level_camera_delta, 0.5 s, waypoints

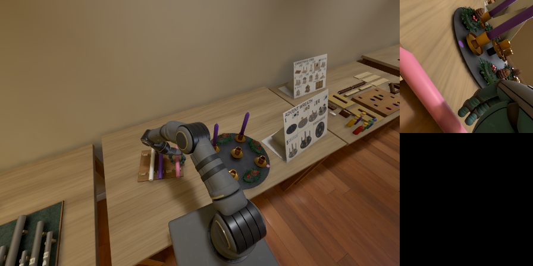R -122 725 443, 3 98 -21, 99 0 14, 27, tips 13 19 104, 18 60 105, 3 59 105. Base. Head -22 48. Camera 766, 0 74 67, 100 0 0

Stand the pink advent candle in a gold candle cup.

R500511500500500499474t502523494i499485497m500491498 B499501500
